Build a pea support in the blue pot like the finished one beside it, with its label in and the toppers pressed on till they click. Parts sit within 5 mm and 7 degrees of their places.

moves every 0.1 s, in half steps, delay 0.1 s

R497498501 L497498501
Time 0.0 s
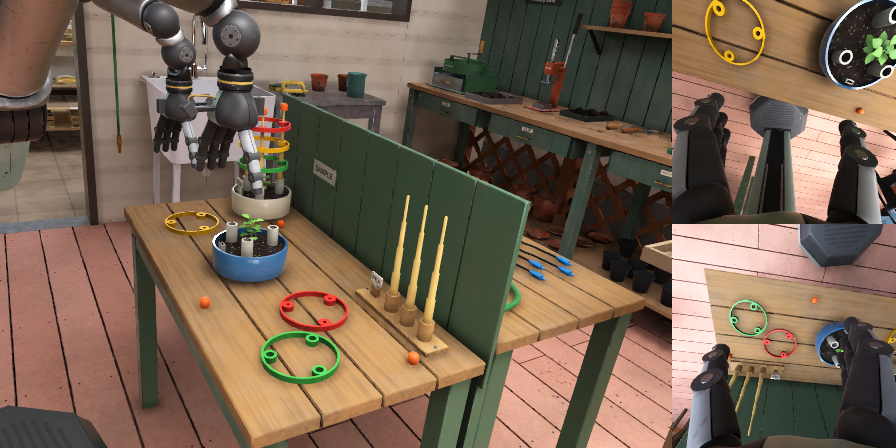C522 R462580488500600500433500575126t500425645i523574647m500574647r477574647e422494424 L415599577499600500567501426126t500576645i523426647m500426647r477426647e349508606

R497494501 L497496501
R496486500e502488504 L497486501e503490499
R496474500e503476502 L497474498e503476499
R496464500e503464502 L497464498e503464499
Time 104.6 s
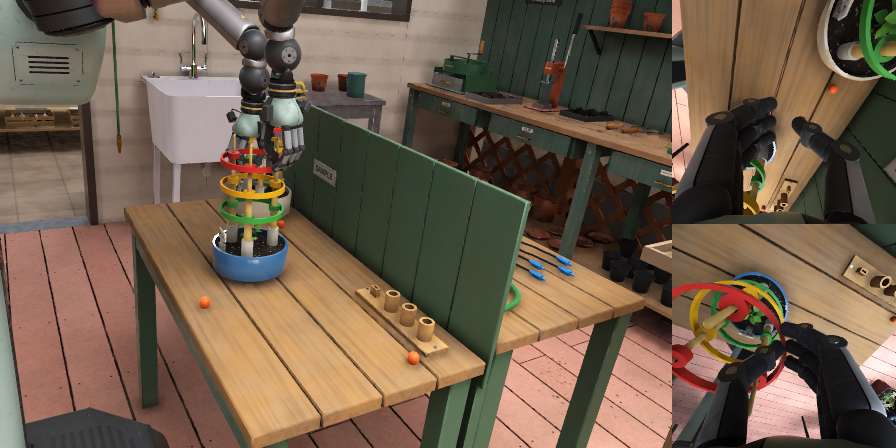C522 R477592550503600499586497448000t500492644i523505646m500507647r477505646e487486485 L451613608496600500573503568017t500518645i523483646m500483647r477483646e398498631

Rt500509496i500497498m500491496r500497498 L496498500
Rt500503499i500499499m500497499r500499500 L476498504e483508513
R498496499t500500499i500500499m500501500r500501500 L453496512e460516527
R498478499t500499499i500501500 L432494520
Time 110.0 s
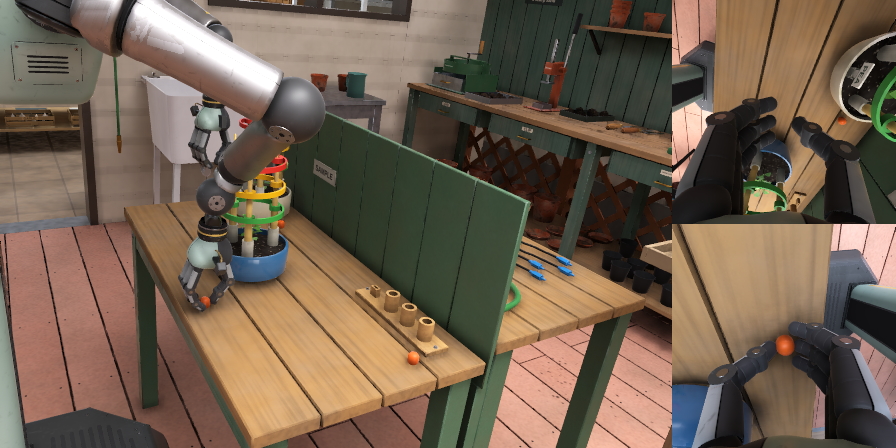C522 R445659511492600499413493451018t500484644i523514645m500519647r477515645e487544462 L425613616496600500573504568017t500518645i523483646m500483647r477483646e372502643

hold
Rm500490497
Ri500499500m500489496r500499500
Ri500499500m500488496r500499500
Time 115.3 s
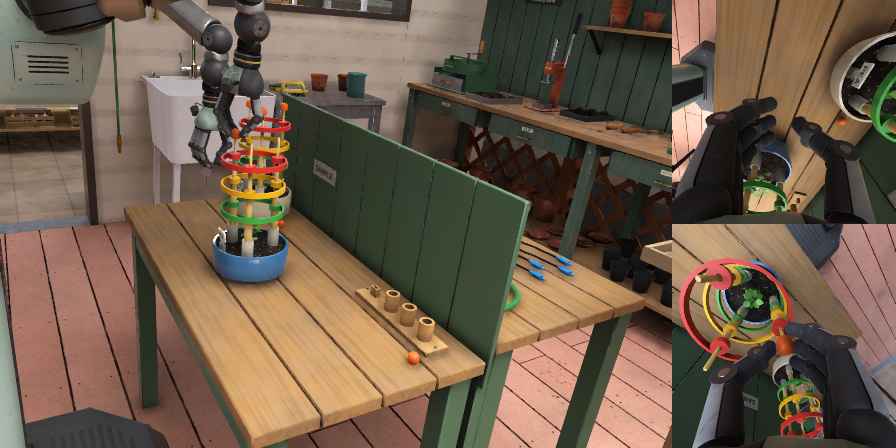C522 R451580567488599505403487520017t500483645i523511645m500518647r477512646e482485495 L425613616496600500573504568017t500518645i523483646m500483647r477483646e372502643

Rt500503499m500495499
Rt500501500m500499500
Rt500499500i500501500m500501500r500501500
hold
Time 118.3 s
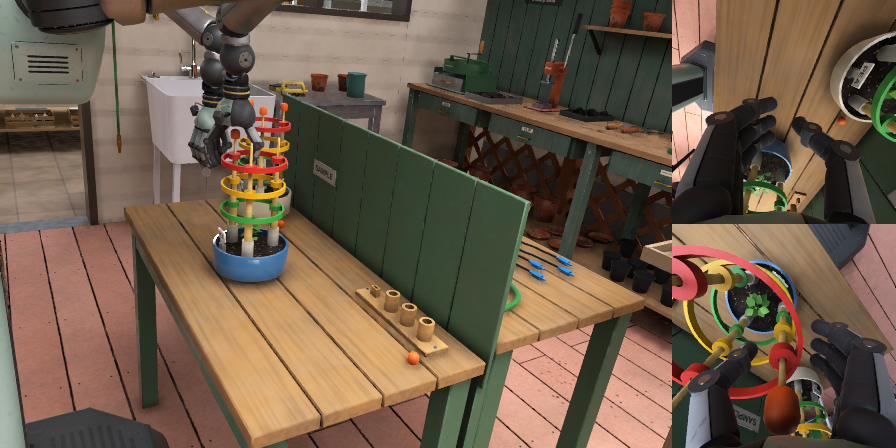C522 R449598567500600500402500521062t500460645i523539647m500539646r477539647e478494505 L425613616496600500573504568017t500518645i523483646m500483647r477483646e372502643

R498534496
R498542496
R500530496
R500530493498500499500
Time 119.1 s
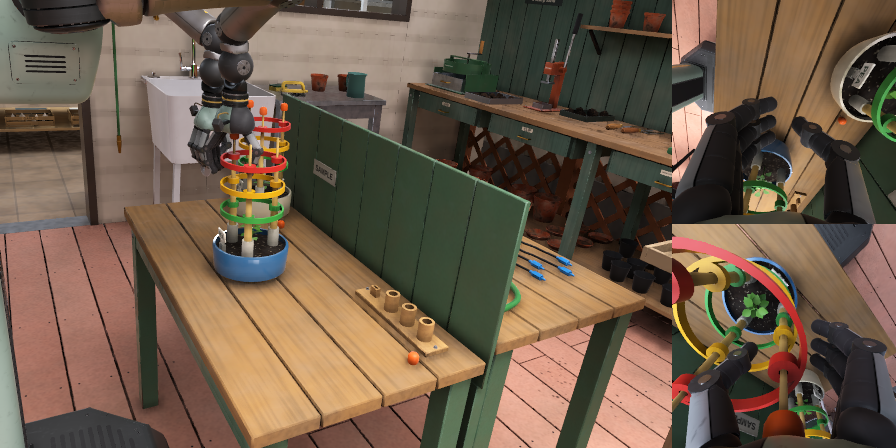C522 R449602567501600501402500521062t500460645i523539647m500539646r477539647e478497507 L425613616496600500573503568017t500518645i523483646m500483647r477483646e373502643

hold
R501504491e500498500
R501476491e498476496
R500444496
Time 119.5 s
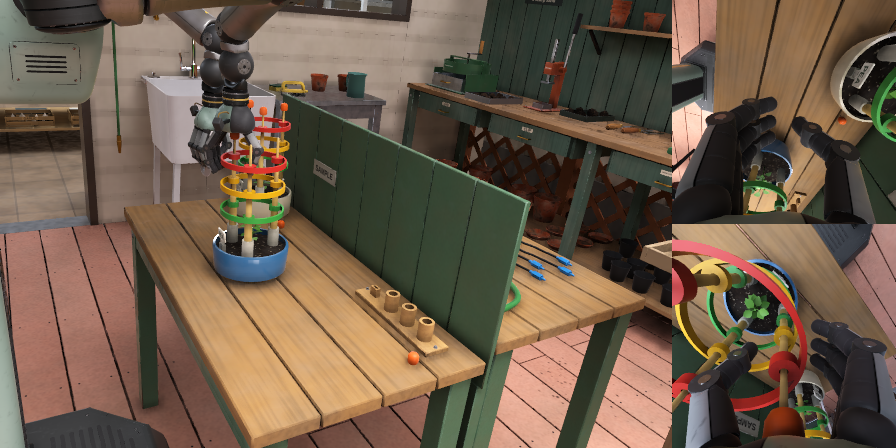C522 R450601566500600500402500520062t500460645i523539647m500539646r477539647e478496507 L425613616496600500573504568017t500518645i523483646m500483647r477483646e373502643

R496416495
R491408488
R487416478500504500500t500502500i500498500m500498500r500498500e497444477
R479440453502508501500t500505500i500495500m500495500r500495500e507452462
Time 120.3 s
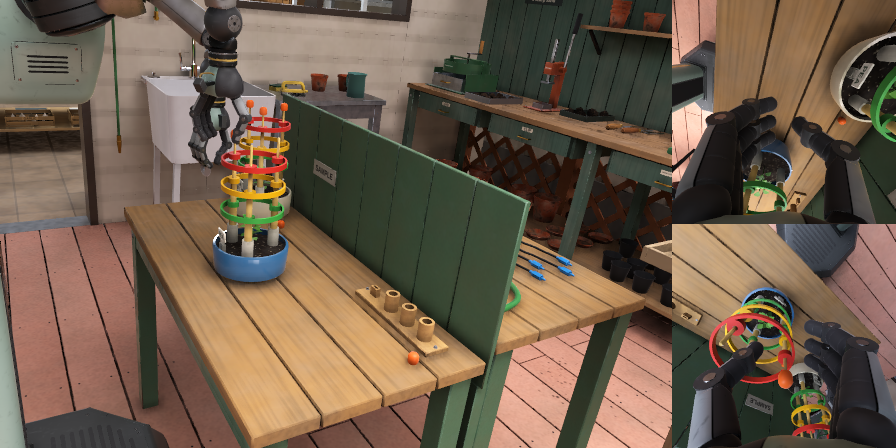C522 R444580549500600503405499531045t500467645i523530647m500530646r477530647e482480492 L425613616496600499573504568017t500518645i523483646m500483647r477483646e372501643

R518542401505524503500t500502500i500497500m500498500r500497500
R531546406504524505500i500498500m500498500r500498500e533538403
R539550412504526505500t500508498i500497499m500496499r500496499e528540395
R549550418505526503500t500502500i500498500m500497500r500498500e520542389
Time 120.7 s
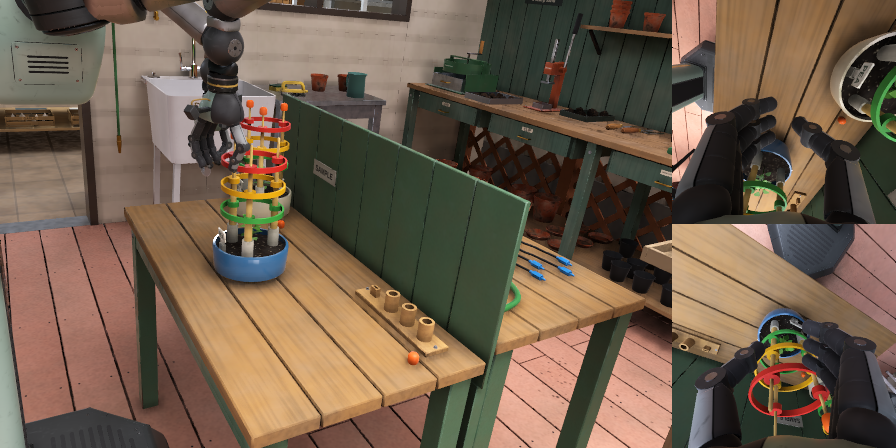C522 R449589528498600507412494548043t500469645i523529647m500530647r477529647e491487472 L425613616496600499573504568017t500518645i523483646m500483647r477483646e372502643

R557552420503526502500t500502500i500498500m500498500
R562550428503526502500t500506499i500496499m500496499r500496499
R568550429503526502500t500501500i500499500m500499500r500499500
R571548436503524502500t500499500r500501500
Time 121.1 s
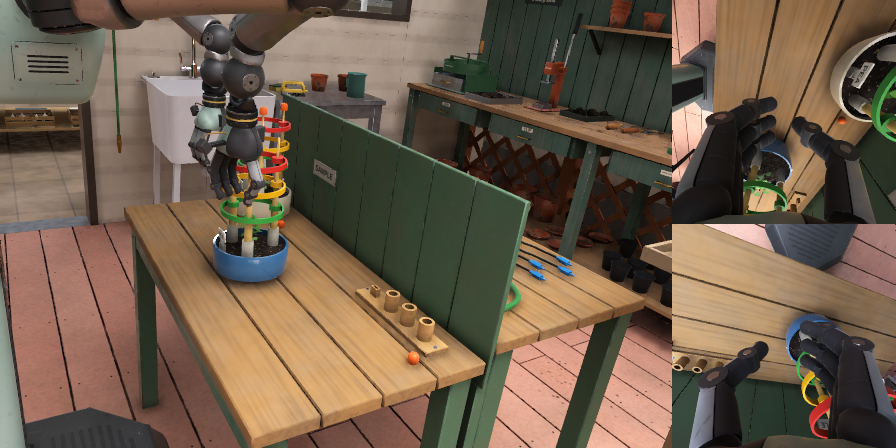C522 R462600512497599511424491564035t500474644i523526646m500526646r477525646e493497447 L425613616496600500573504568017t500518645i523483646m500483647r477483646e372501643

R576550440503524502500t500497501i500501501e480532406
R579550447503524502500e478526424
R581546451504524500500e478524443
R580546452503522499500
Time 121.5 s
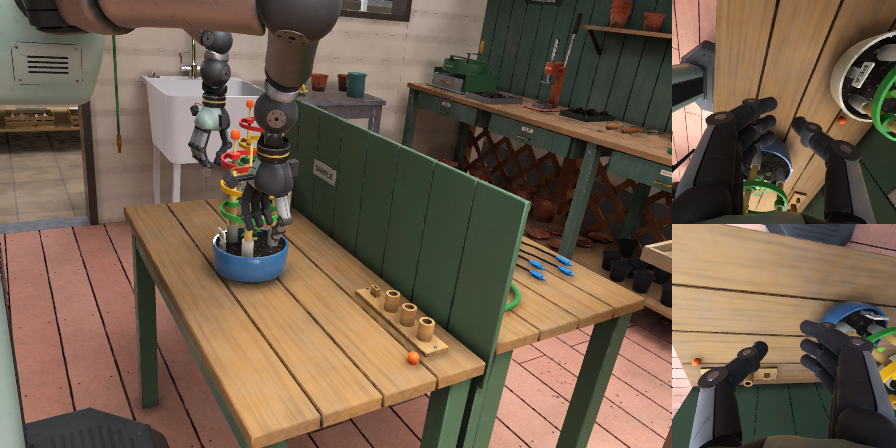C522 R479611500498599514437488577038t500472645i523527647m500527646r477527646e489504426 L425613615496600500573503568017t500518645i523483646m500483647r477483646e372502643

R583546454503522499500
R587546457503522499500
R586544461501522498500
R587544464501520498500
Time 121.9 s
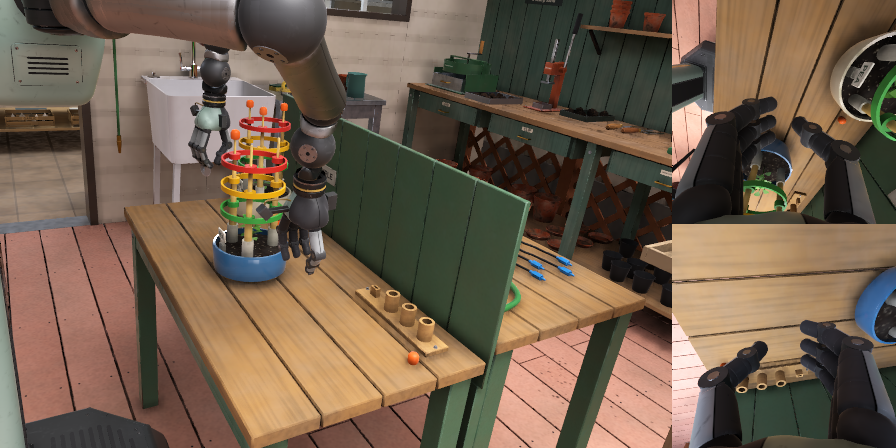C522 R498622490500599515450486586038t500471645i523527647m500527646r477527646e485509417 L425613616496600500573503568017t500518645i523483646m500483647r477483646e372502643

R590544468501520498500
R590544468501520498500
R590544470499518497500
R589546472499518497500
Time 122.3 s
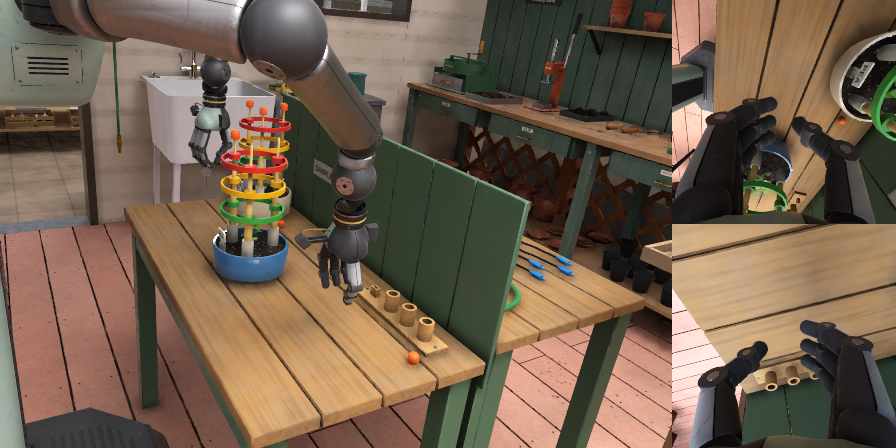C522 R518632482503599515464487592038t500471645i523527647m500527646r477527646e486514419 L425613616496600500573503568017t500518645i523483646m500483647r477483646e372502643

R590546475499518495500
R589546476499518495500
R589546481497516493500
R580544483497516493500
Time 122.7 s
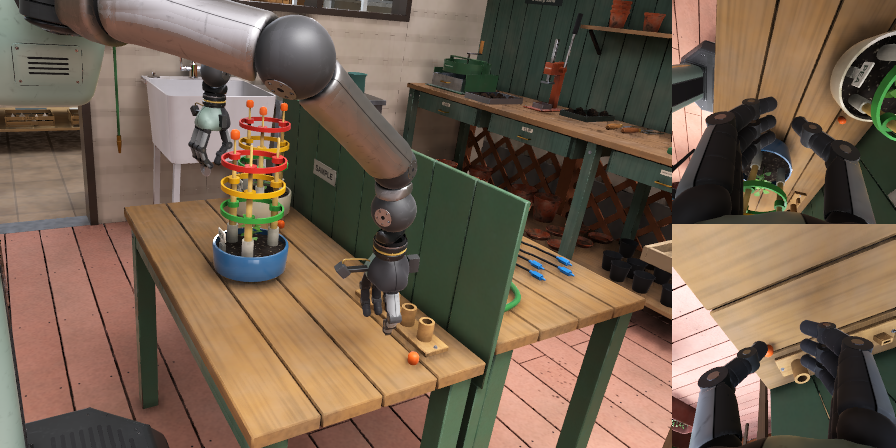C522 R538643477507599514476488596038t500471645i523527647m500527646r477527646e489521427 L425613615496600500573503568017t500518645i523483646m500483647r477483646e372502643

R569542486497514493500
R546534490494512494500
R524524496494510494500
R510512499
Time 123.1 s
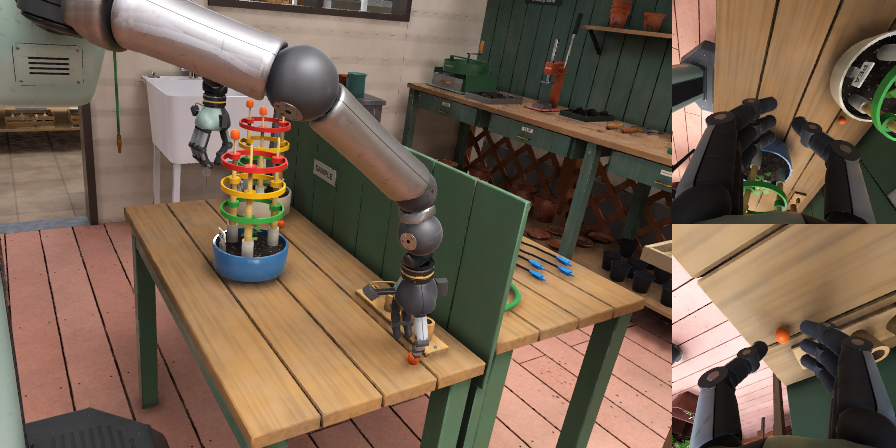C522 R551652474512599509485492599038t500471645i523527647m500527646r477527646e490530440 L426613616496600500573504568017t500518645i523483646m500483647r477483646e372502643

R504504500499502497500
R501500498
hold
hold
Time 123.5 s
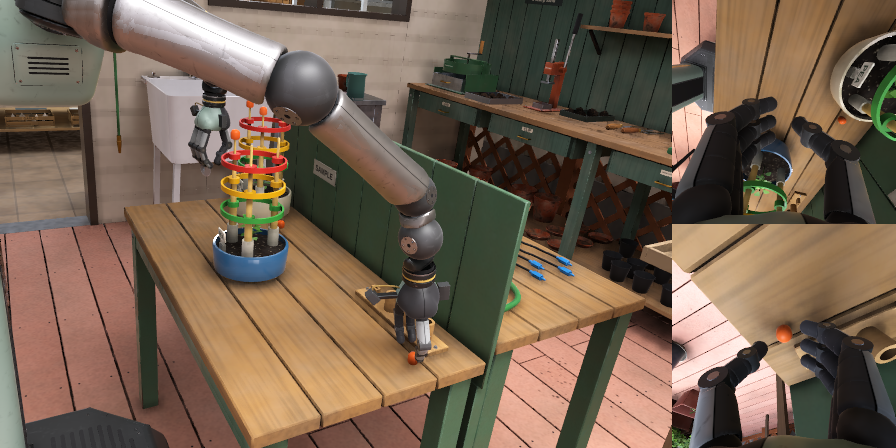C522 R553653474513599508487493599038t500471645i523527647m500527646r477527646e490532443 L425613616496600500573503568017t500518645i523483646m500483647r477483646e372502643

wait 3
R497496501
hold
R497498501
hold
hold
R497512501t500502500i500498500m500499500r500499500
R497524501t500501500i500499500m500500501r500500501
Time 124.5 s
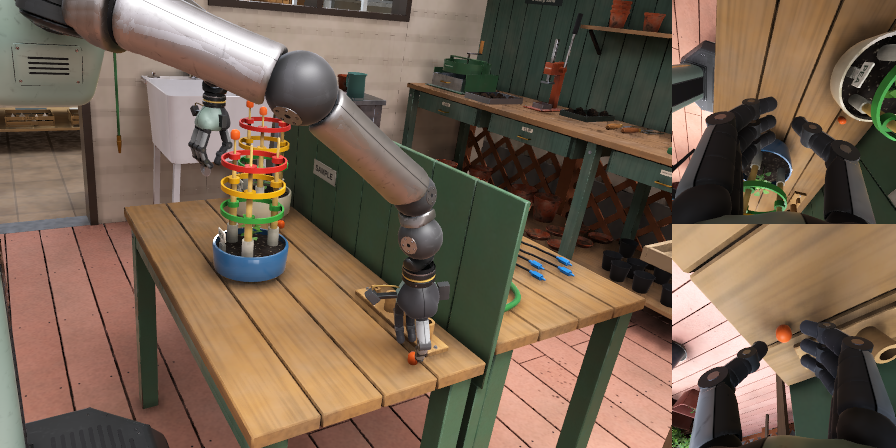C522 R553653474513599508487493599038t500471645i523527647m500527646r477527646e490532443 L425613616496600500573503568017t500518645i523483646m500483647r477483646e372502643

R498528499t500504499i500497499m500498500r500498500
R500522500t500501500i500498500m500499500r500499500
R497512501t500501500i500499500
Rt500504499i500498499m500497499r500498500
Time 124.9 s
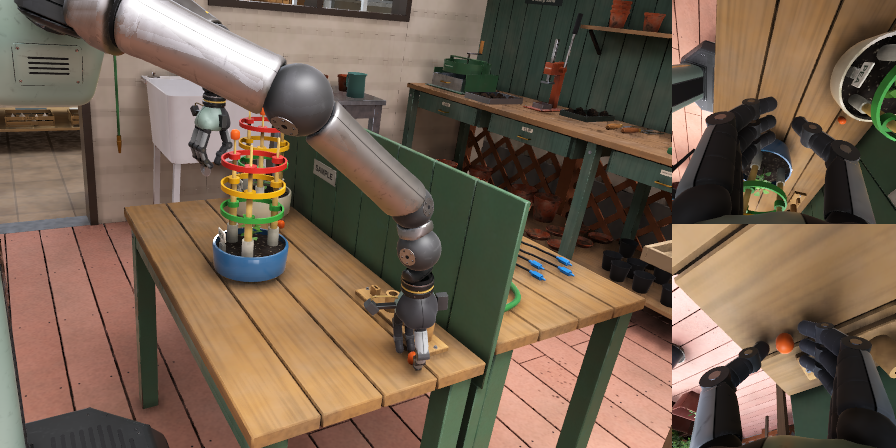C522 R553659474513599509486493599035t500474645i523524646m500526647r477525646e489537446 L425613616496600500573503568017t500518645i523483646m500483647r477483646e372502643

Rt500508498i500496499m500495499r500497500
Rt500511497i500494499m500494499r500495500
Rt500510497i500495499m500495499r500495499
Rt500507498i500495499m500495499r500494499
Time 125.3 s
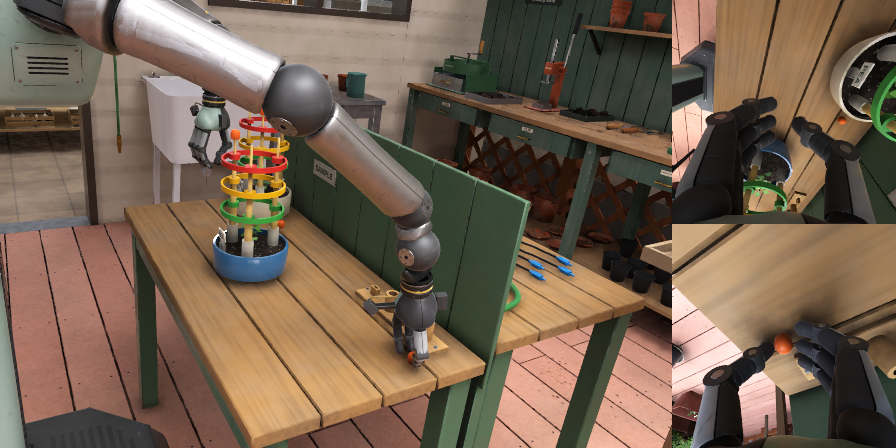C522 R553659475514599509486493599022t500481643i523520646m500521646r477523645e489537446 L425613616496600500573503568017t500518645i523483646m500483647r477483646e372502643

Rt500505499r500494500
Ri500497500m500495499
Rt500504499i500497500m500494499
Rt500505499m500493499
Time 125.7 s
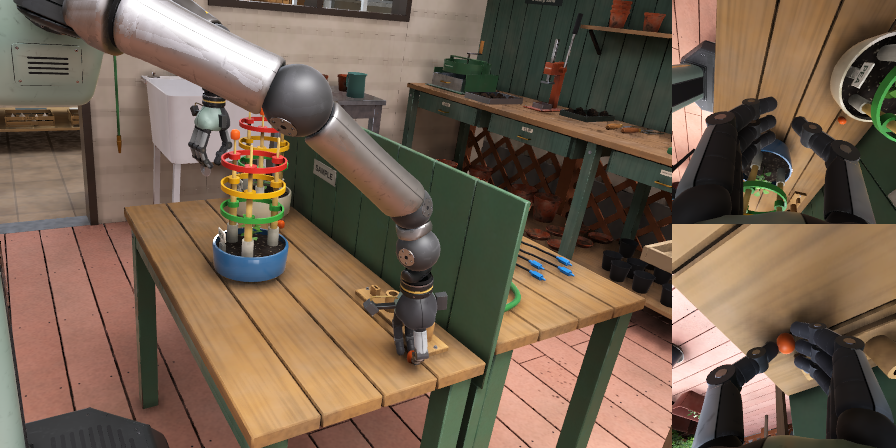C522 R553659475514599509486493599018t500485642i523516645m500520646r477518645e489537446 L425613616496600500573503568017t500518645i523483646m500483647r477483646e372502643

Ri500498500
Rt500505499m500492498r500497500
R498500496t500506499i500498500
R498488496m500491498
R494472499t500506498i500498500
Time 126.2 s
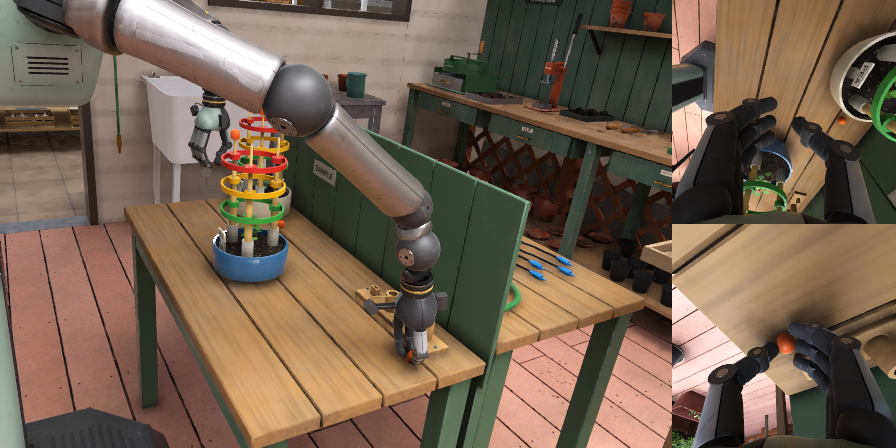C522 R553659475514599509486493599017t500485643i523514645m500520646r477517645e489537446 L425613616496600500573503568017t500518645i523483646m500483647r477483646e372502643

R479460508502498501500t500504499i500499500r500497500
R459456517503496499500t500501500i500501501m500493499r500499501
R439448528503496499500m500497500
R422438537503496499500t500501500i500500501m500499500r500499500e495448446
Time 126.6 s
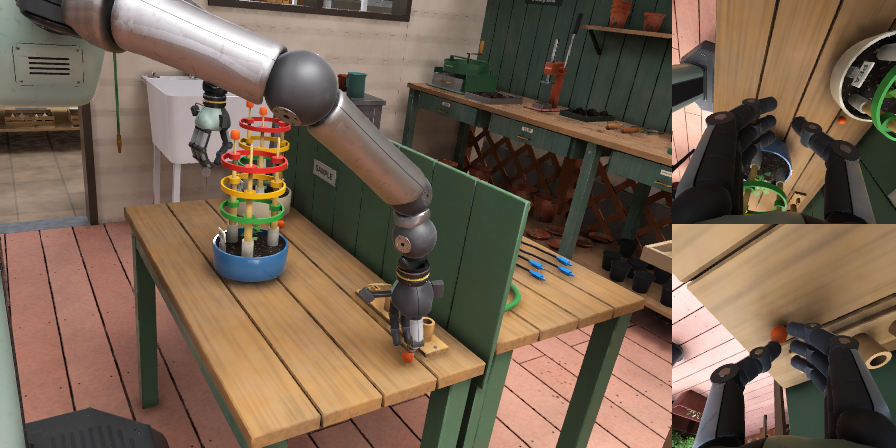C522 R549652476513599510485492599008t500488642i523512645m500513645r477514645e490531439 L426613615496600500573504568017t500518645i523483646m500483647r477483646e372502643

R421434541504494500500t500496502i500502501m500501501r500501501e495450455
R450458526t500498501i500501500r500500501
R480486509t500496502i500502501m500502501r500501501
Rt500498501i500501500m500500501r500499500
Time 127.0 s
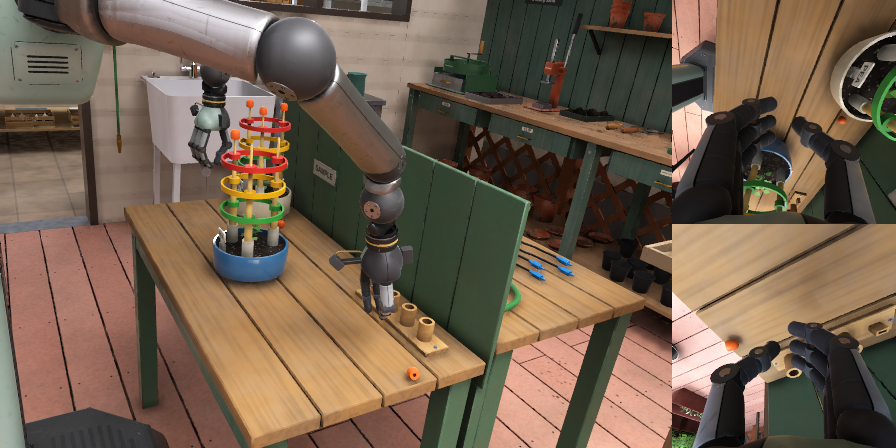C522 R535640484514598512482490598011t500486644i523514646m500514646r477515647e489521428 L425613615496600500573503568017t500518645i523483646m500483647r477483646e372502643

R500500500
hold
hold
Rm500500499
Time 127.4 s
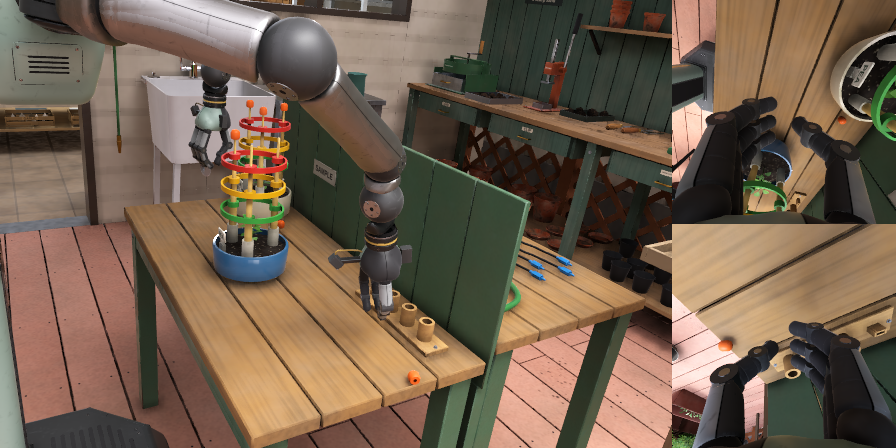C522 R535641484513598512482490598013t500484644i523515646m500515647r477514647e489521429 L426613615495600500573504568017t500518645i523483646m500483647r477483646e372502643

hold
hold
R507498488489516503500t500496500i500503500m500504500r500504500
R516492477475534506500t500492500i500507500m500507500r500507500
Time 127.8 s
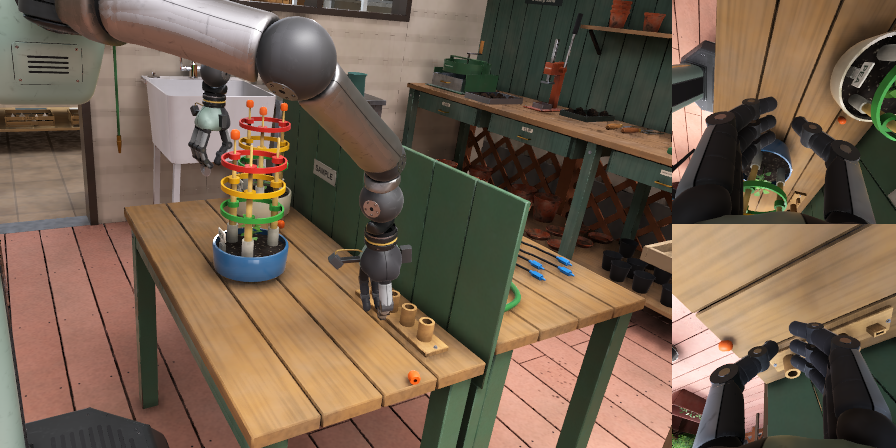C522 R535640484513599512483491598013t500484644i523515646m500514646r477514647e489521429 L425613616496600500573503568017t500518645i523483646m500483647r477483646e372502643

R514474480466552510500t500490500i500510500m500510500r500510500
R504456489462564512500t500490500i500510500m500510500r500510500
R490444497463570511500
R478442498470574508500e513488594
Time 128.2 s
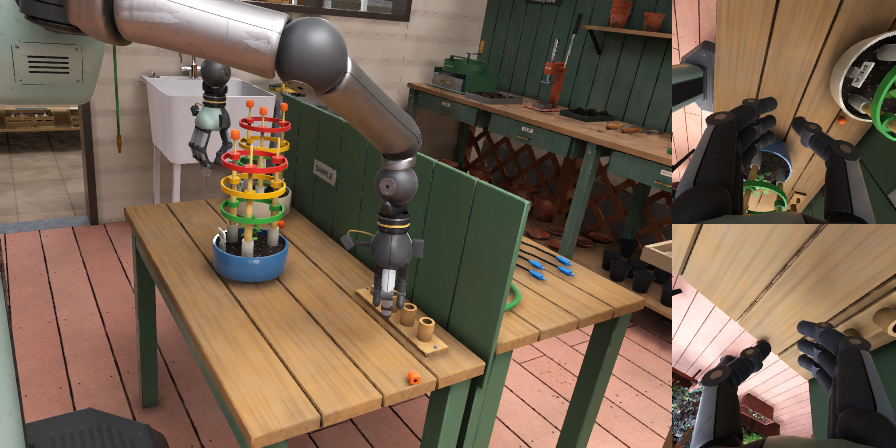C522 R537634479504599484523515596033t500474645i523525646m500525646r477525647e493521443 L426613616496600500573504568017t500518645i523483646m500483647r477483646e372502643

R469448493477578503500e508474568
R468458488485580498500e505470538
R471482475495580492500e502486489
R482510464504576486500e496506449
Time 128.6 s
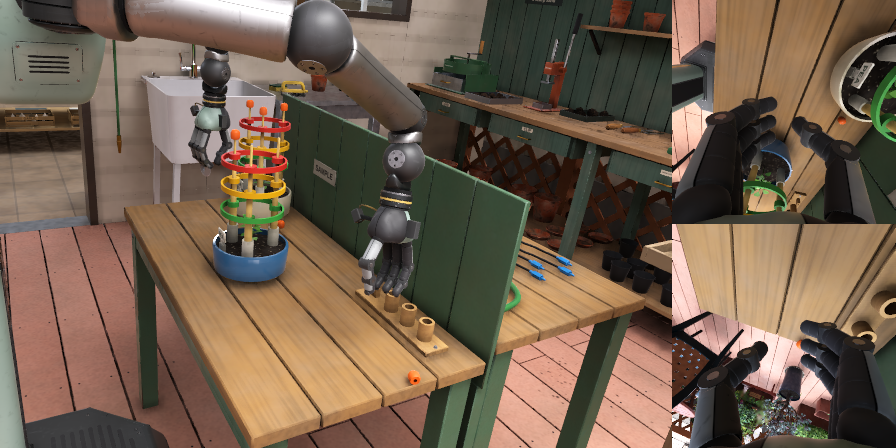C522 R531625478490595472571527565038t500472645i523527646m500527646r477527647e494516455 L425613616496600500573504568017t500518645i523483646m500483647r477483646e372501643

R505544454514564480500e493524430
R528568449518554478500e486542433
R547578449519538481500
R559576456518526485500
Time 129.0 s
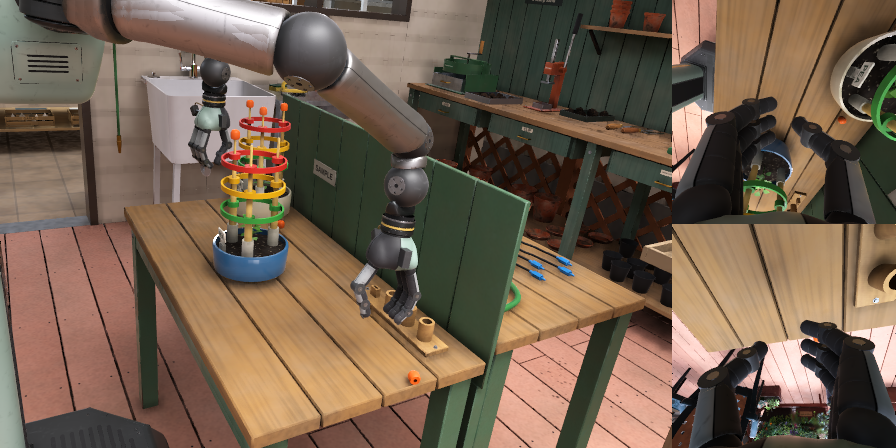C522 R534636468493599485595511528038t500472645i523527646m500527646r477527647e492520441 L425613615496600500573503568017t500518645i523483646m500483647r477483646e372501643

R566568465516516489500
R560558473512510491500
R546542481509506493500
R527524490507502497500
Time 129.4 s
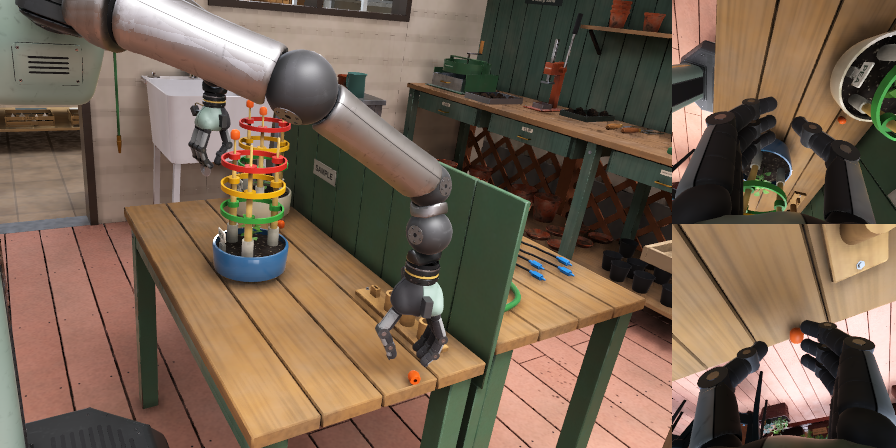C522 R548650461499600496598502517038t500472645i523527646m500527646r477527647e490532443 L426613616496600500573503568017t500518645i523483646m500483647r477483646e372502643

R515512495504500498500
R505504499
R499500497501500498500
hold
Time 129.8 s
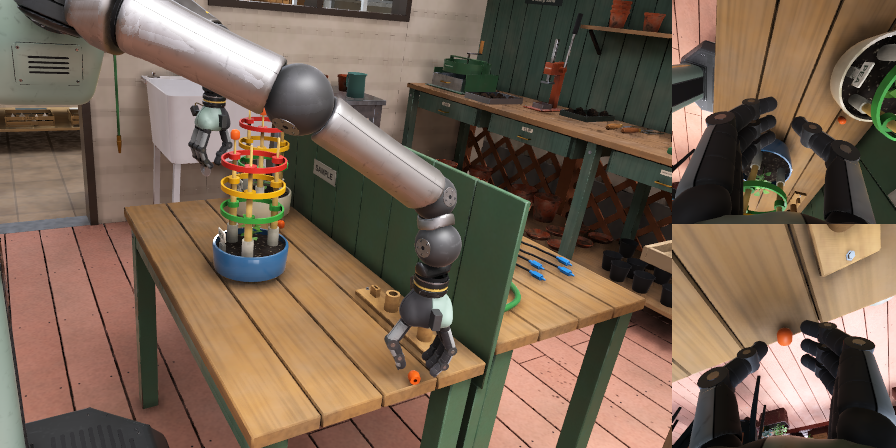C522 R551653460500600498599500517038t500472645i523527646m500527646r477527647e490537449 L425613615496600500573503568017t500518645i523483646m500483647r477483646e372502643

R496498500
hold
hold
hold
R496512500500502496500t500503500i500497500m500497500r500497500
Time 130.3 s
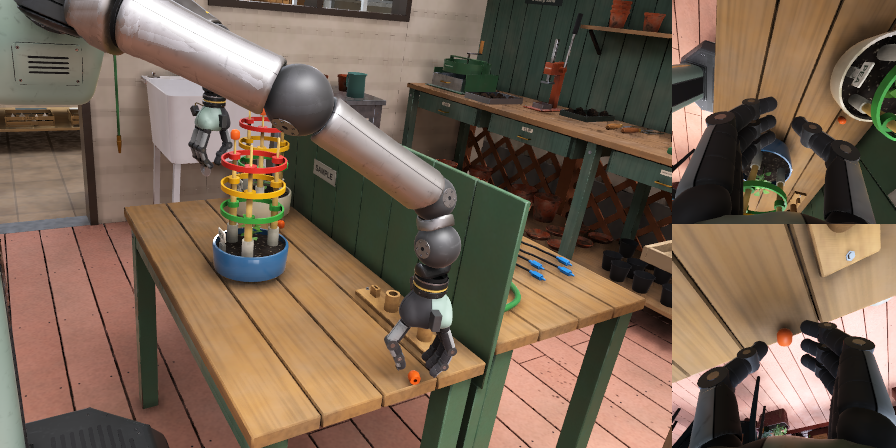C522 R551653460500600499599500517038t500472645i523527646m500527646r477527647e490537448 L425613616496600500573503568017t500518645i523483646m500483647r477483646e372502643

R493526500501502491500t500502500i500499500m500499500r500498500
R493530500502502489500t500506499i500497500m500497500r500496500
R494524499502502492500t500501500r500498500
R496514500501502494500t500503500r500498500
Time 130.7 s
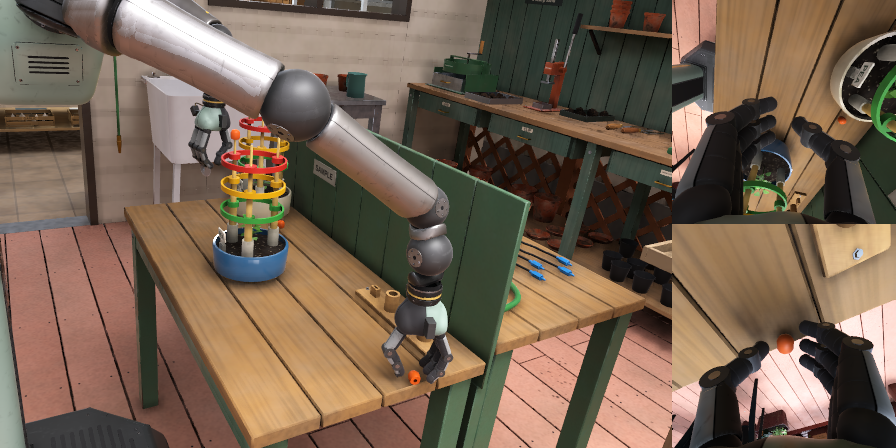C522 R551658460505600499599495516034t500474644i523526646m500526646r477525647e488539445 L425613616496600500573504568017t500518645i523483646m500483647r477483646e372502643

Rt500499501r500501500
Rr500501500
Rt500500501i500499500m500499500r500498500
Rt500504500i500496500m500495500r500495500
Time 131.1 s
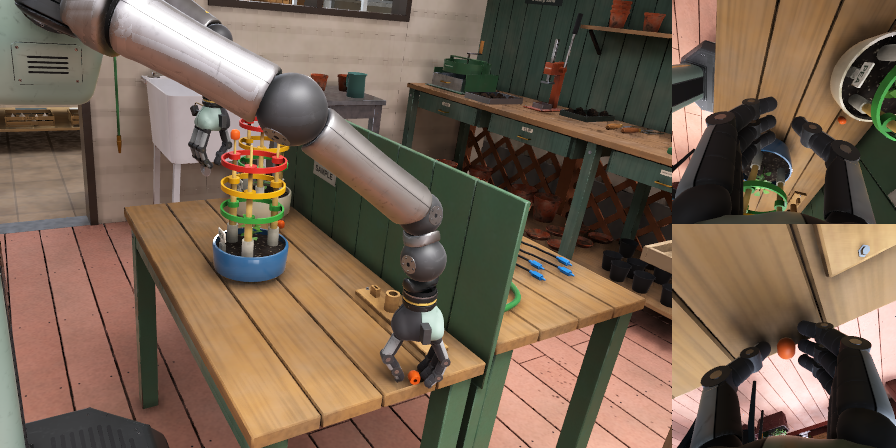C522 R550660460508600500599493515031t500475645i523524646m500524646r477524647e488540444 L425613616496600500573503568017t500518645i523483646m500483647r477483646e372502643

Ri500492500r500495500
Rt500505500i500496500m500496500r500495500
R498500499500500500500t500505500i500496500m500496500r500495500
Rt500505500i500496500m500496500r500495500
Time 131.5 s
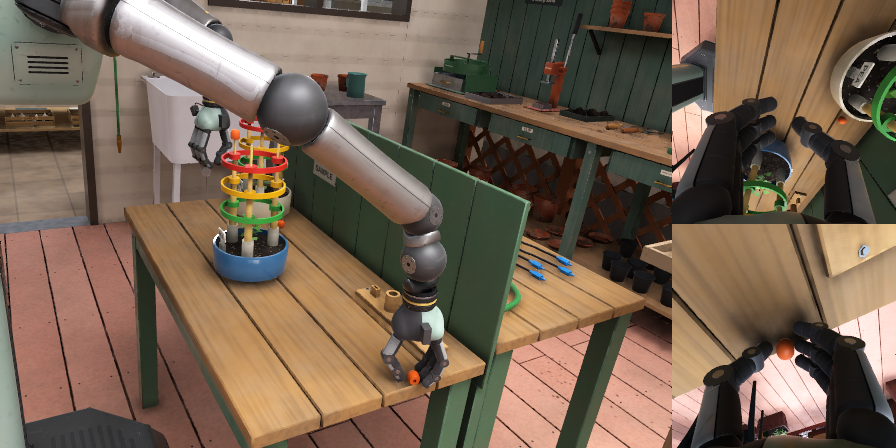C522 R550660460507600500599493515024t500478645i523518646m500520646r477519647e488540444 L425613616496600500573503568017t500518645i523483646m500483647r477483646e372502643

Rt500505500m500496500
Rt500503499i500499500m500499500r500499500
Rt500507497i500499499m500496498r500497498
Rt500511495i500496498m500493497r500495497
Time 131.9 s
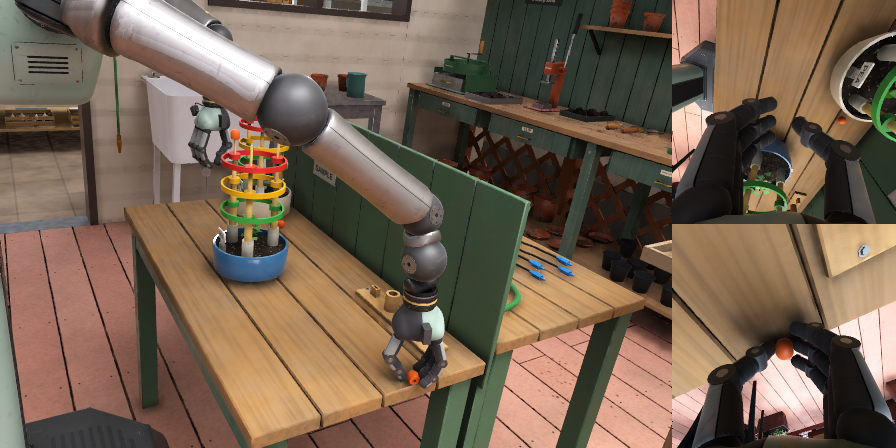C522 R550660460507600500599493515019t500481645i523515646m500518647r477515647e488540444 L425613616496600500573503568017t500518645i523483646m500483647r477483646e372502643

Rt500510496r500496498
Ri500496499m500490497r500497499
R496496500t500507498
hold
